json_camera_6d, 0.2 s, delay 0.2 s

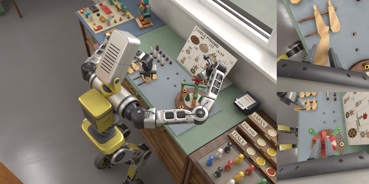R 364 -95 1622, -33 17 93, 77 -52 37, 13. L 69 -104 1860, 7 45 89, 100 -4 -6, 36. Base. Camera 1508, -4 -62 -78
{"right": {"position": [0.364, -0.095, 1.622], "rotation": [-0.542, -0.840, -0.042, 0.772, -0.516, 0.371], "gripper": 0.013}, "left": {"position": [0.069, -0.104, 1.860], "rotation": [-0.008, -0.893, 0.449, 0.997, -0.039, -0.060], "gripper": 0.036}, "base": [0.000, 0.000, 0.000]}

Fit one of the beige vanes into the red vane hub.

{"right": {"position": [0.365, -0.093, 1.624], "rotation": [-0.541, -0.840, -0.039, 0.772, -0.514, 0.373], "gripper": 0.013}, "left": {"position": [0.103, -0.105, 1.819], "rotation": [0.265, -0.816, 0.513, 0.951, 0.131, -0.282], "gripper": 0.026}, "base": [0.000, 0.000, 0.000]}
